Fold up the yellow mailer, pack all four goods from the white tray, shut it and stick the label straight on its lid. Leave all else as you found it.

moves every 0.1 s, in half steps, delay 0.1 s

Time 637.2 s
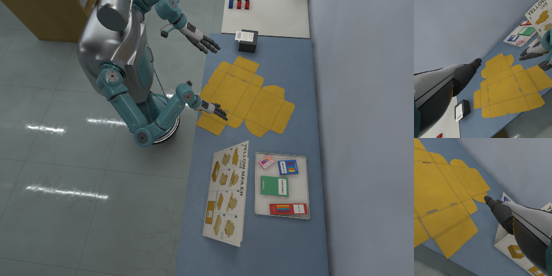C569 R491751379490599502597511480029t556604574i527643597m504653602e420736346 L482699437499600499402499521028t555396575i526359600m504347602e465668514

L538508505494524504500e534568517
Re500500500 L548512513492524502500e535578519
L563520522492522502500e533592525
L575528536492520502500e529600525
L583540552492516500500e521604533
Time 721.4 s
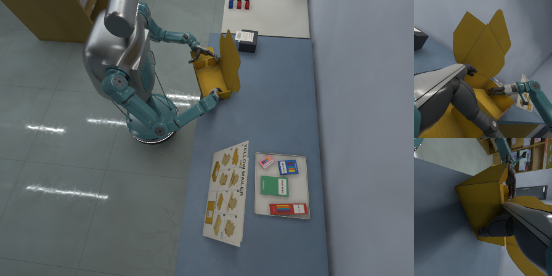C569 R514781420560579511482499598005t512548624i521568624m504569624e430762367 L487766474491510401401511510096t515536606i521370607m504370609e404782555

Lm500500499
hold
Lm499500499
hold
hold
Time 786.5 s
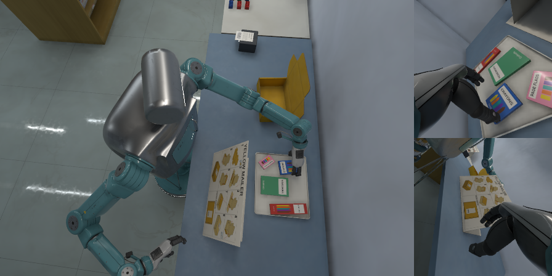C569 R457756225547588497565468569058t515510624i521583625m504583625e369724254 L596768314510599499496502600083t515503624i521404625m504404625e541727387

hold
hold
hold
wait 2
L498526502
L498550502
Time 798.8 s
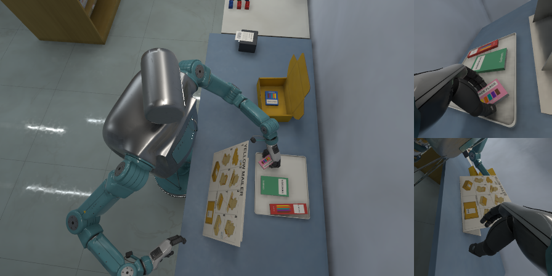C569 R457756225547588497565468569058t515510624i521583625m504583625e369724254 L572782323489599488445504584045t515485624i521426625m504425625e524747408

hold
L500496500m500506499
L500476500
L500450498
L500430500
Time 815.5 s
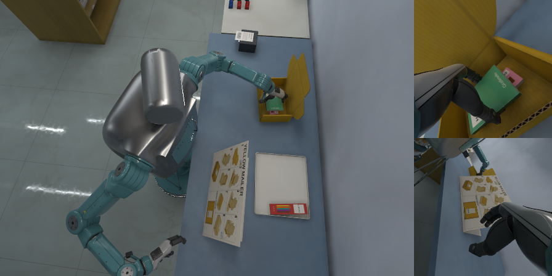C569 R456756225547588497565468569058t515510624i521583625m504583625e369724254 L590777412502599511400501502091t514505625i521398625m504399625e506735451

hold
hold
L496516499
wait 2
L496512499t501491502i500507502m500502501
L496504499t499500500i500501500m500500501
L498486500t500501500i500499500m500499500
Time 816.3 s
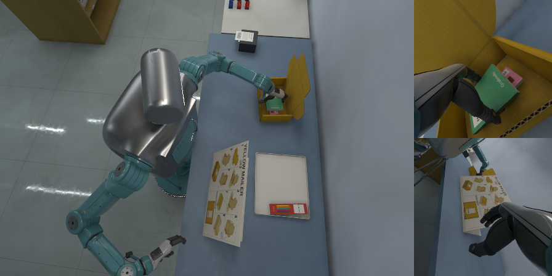C569 R457756225547588497565468569058t515510624i521583625m504583625e369724254 L589778412502599511400501502093t514506624i520397625m504398626e506735451

L498462500500500502500t500501500m500498500
L500434500t500501500i500498499m500497499
L498418500500502500500t501504499i500496499m500496500
L489422490500516500500t501504499i501496499
L481434481500532502500
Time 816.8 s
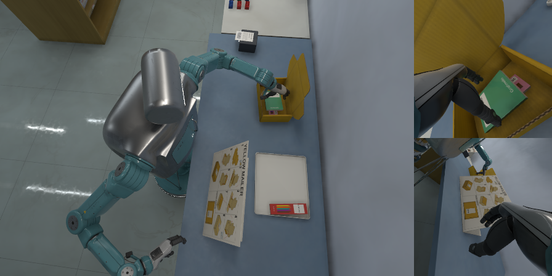C569 R457756225547588497565468569058t515510624i521583625m504583625e369724254 L589764412501599510400501504096t514509624i520398625m504395626e509729454

L473460474500544502500t501502499
L468486469500552500500i501499500
L466498467500556500500
L465500465500558500500t500501500
L465500465500558502500
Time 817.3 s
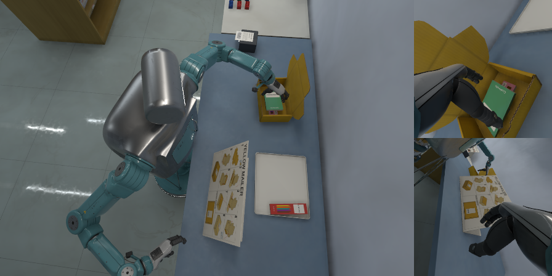C569 R457756225547588497565468569058t515510624i521583625m504583625e369724254 L582757405505599510409500542096t515512623i521395624m504394626e506724459

L466500467500556502500
L468500469500554500500
L472502472498548500500
L483502481498530502500
L493500493500512502500
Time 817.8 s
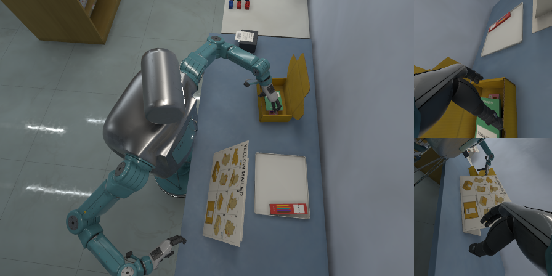C569 R457756225547588497565468569058t515510624i521583625m504583625e369724254 L573757396509599506443500582096t515513623i521395625m504394626e505720462

hold
hold
hold
B500500497
B500500488
B501500474
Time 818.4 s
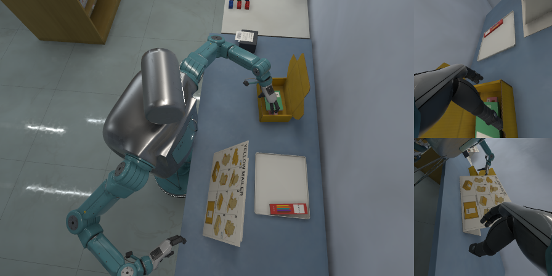C569 R456756225547588497565468569058t515510624i521583625m504583625e369724254 L573757395509599506445500583096t515513623i521395625m504394626e506719461

B501500461
B502500449
B502501440
B502501433
B502500429
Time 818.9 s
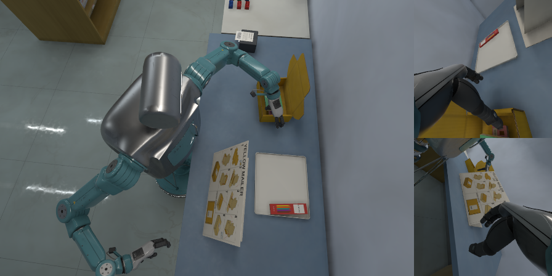C569 R433756223546588488577468555058t515510624i521583625m504583625e350724270 L579757368509599504461500592096t515513623i521395625m504394626e528719444

L500500500 B503500427
B503500428
B502500431
B502500437
B502500446
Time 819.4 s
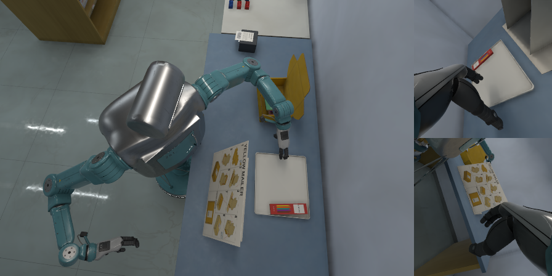C569 R402756227541588477588468535058t515510624i521583625m504583625e335724291 L580757331510599502485500599096t515513623i521395625m504394626e547719420

B501500456
B501500468
B500500481
hold
hold
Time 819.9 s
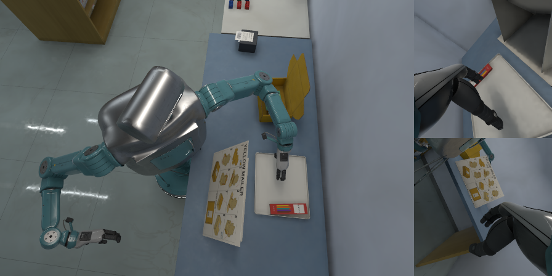C569 R384756233537588471592468521058t515510624i521583625m504583625e327724306 L576757309510599500501500600096t515512623i521395625m504394626e557719402

L506502480t500499500i500501500m501501499 B500500500
L512506456t500494502i500507501m501507500
L521508437t500489502i500512501m500511500
L524508426t500485501m500512500
L525508417i500504498m500511500
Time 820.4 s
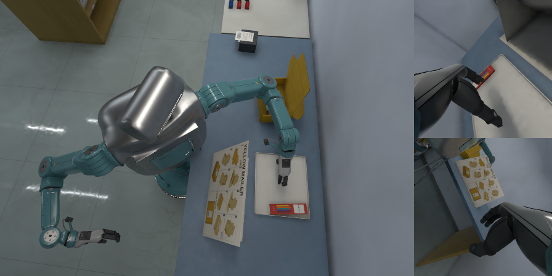C569 R384756233537588471592468521058t515510624i521583625m504583625e327724306 L578758301510599501501499600090t515507624i521404627m504400626e561718395

L523508414t500492500i500505499m500512500
L523508414t500501500i500498500m500501500
L525508415t500495500i500503500m500502500
L526510416t500500499i500501500m500502500
L525512417t500498500m500505500
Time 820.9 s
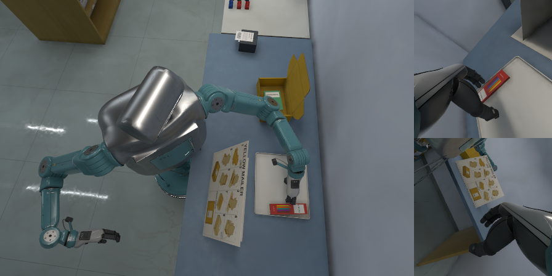C569 R384756233537588471592468521058t515510624i521583625m504583625e327724306 L585760279510600501501499600070t515496625i521409626m504411625e563727370

L522518425t500497500i500503500
L519528438t500496500
L511538463i500503500
L505540487t500499500i500500499m500501500
L501528502t500492500i500505500m500503500
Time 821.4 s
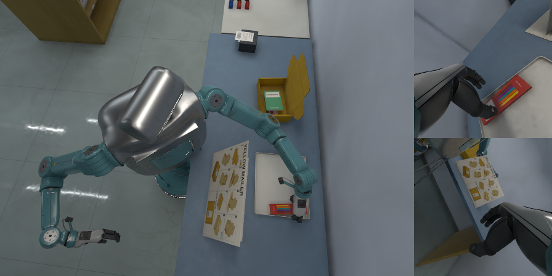C569 R384756233537588471592468521058t515510624i521583625m504583625e327724306 L590767262510600501501499600060t515490624i521414626m504416626e560729350

L501512502497500499500t500499500i500501500m500500499
L500502500t500501500i500501500m500499500
hold
hold
L502520504
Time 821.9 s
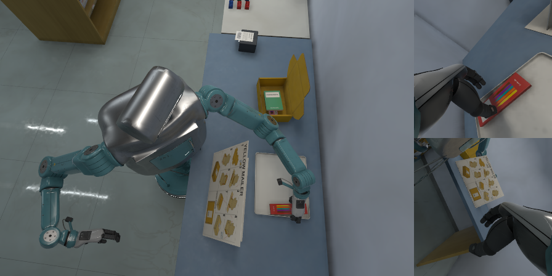C569 R384756233537588471592468521058t515510624i521583625m504583625e327724306 L590770262510599499501501600058t515489625i521416625m504416625e560730351

L503538505
L503542505
L504534503
L503530501
L501522502
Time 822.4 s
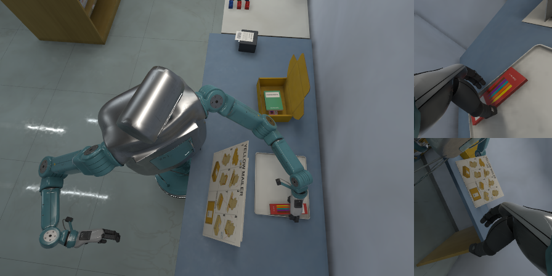C569 R384756233537588471592468521058t515510624i521583625m504583625e327724306 L590777263510599499501501600059t515490625i521416625m504416625e558732352

L500514504
L501508506
L500510509
L500514509i500502500
L500518509
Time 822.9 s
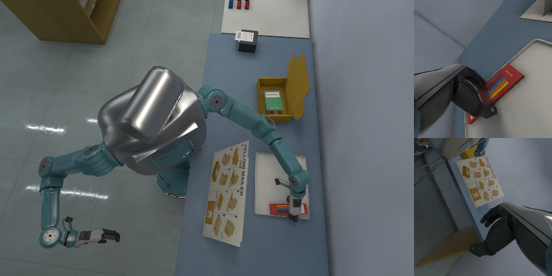C569 R384756233537588471592468521058t515510624i521583625m504583625e327724306 L590780263510599498501502600060t515490625i521414625m504416625e557734353

L500522509
L502522508i501505501
hold
Li501506501
L499522507i500507501
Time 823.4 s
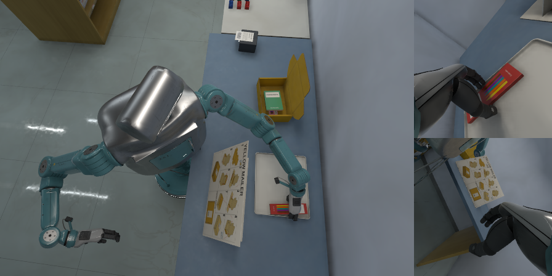C569 R384756233537588471592468521058t515510624i521583625m504583625e327724306 L591781264510599496501504600060t515490625i521414625m504416625e557734354

hold
L500510504i500507500
L501490502i501508500
L501468497
L500444491i500499500
L498456492i499496500
